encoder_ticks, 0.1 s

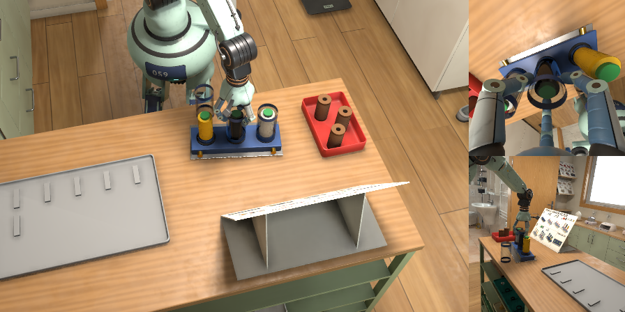R joints -36 20 98 -6 56 171, 394 286 138, 1 0 -100, -66 -75 -1, 51, tips 0 -32 146, 28 17 146, -30 17 146. Torso joints 269. Base. Camera 1308 361 1276, -56 -5 -83, -10 99 1
1639,2272,3160,1979,2682,3989,51,0,-32,146,28,17,146,-30,17,146,269,0,0,2048

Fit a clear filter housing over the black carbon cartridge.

1639,2272,3158,1977,2683,3988,36,0,-16,140,5,6,136,-7,4,136,269,0,0,2048
